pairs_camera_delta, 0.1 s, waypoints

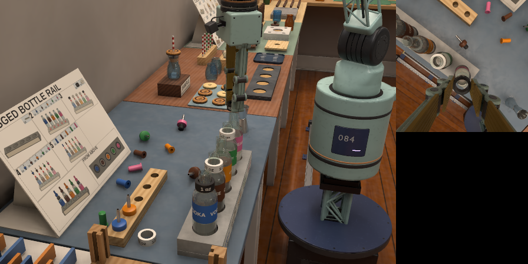R 99 -87 1174, 0 90 44, -25 -43 87, 39. Base. Camera 665, 0 -90 -44

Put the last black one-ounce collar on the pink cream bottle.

position x=-1 y=+7 z=+4 rotation rx=-0.1 ry=+0.0 rz=+0.1 grip=-11 | base forward=+0 left=+0 turn_left=+0.0
